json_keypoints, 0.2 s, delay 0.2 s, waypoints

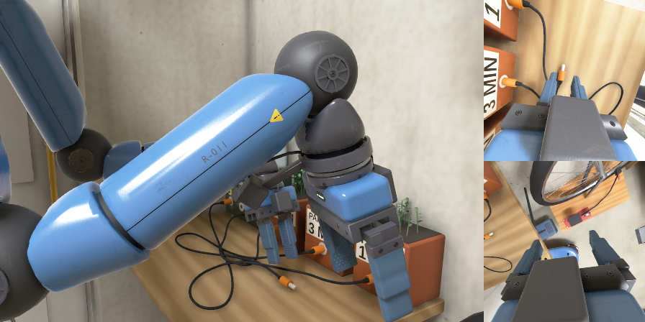R 535 -222 183, 30 0 -95, 0 -100 0, 94. L 561 115 62, 12 -38 -92, -95 -30 0, 30. Base. Camera 307 -591 396, 24 95 -20, 97 -24 0
{"right": {"points": [499.0, -222.0, 297.2, 534.7, -164.8, 182.7, 534.7, -278.8, 182.6]}, "left": {"points": [546.9, 159.9, 172.1, 537.4, 107.0, 61.8, 585.5, 122.0, 62.0]}, "base": [0.0, 0.0, 0.000]}

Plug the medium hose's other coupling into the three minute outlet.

{"right": {"points": [499.7, -222.2, 297.8, 534.6, -164.9, 183.2, 534.5, -278.9, 182.8]}, "left": {"points": [546.6, 159.7, 164.2, 540.1, 107.7, 54.0, 582.5, 120.9, 54.1]}, "base": [-0.1, 0.0, 0.000]}
